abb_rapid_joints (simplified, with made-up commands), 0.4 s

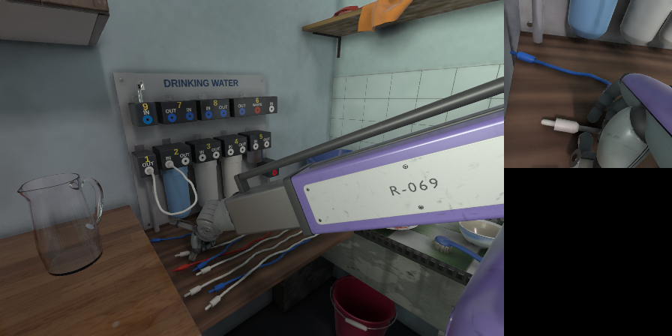R joints -16 65 137 -32 -29 80, 727 168 1, 20 32 -93, 84 -55 -1, 3, tips 17 32 104, 18 63 105, 7 36 86, -9 31 78, -18 32 70. Torso joints 708. Base. Camera 128 370 462, 77 -56 -31, -60 -80 -3
MoveAbsJ [-15.9,64.6,136.8,-31.7,-28.8,79.7], v10, fine, tool0;
g_MoveTo 2.8;
Set_thumb [17.5,31.7,103.8];
Set_index [18.2,62.8,104.6];
Set_middle [6.7,36.2,86.2];
Set_ring [-8.7,31.3,78.2];
Set_little [-17.8,32.2,69.6];
Set_torso [708.1];
Set_base [0.0,0.0,0.0];

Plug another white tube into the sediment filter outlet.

MoveAbsJ [-16.0,64.1,140.5,-32.0,-28.3,80.1], v40, fine, tool0;
g_MoveTo 0.0;
Set_thumb [17.7,36.1,104.6];
Set_index [18.9,58.4,104.1];
Set_middle [5.7,36.2,87.3];
Set_ring [-8.7,31.2,77.4];
Set_little [-17.8,32.2,70.8];
